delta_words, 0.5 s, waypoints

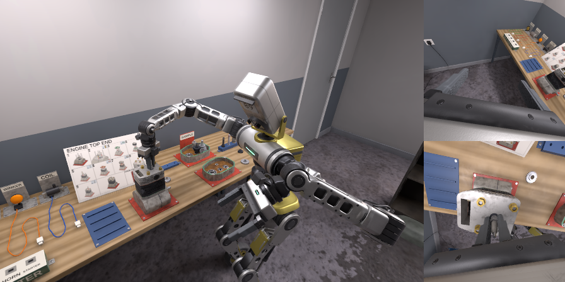R -282 655 942, 0 100 0, 45 0 89, 15. L 61 472 442, -80 58 -15, -19 0 98, 110. Base. Camera 893, 2 47 88, 100 -4 0

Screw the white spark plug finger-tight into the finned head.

R left 1 cw 67 close 15 L left 1 B500500500
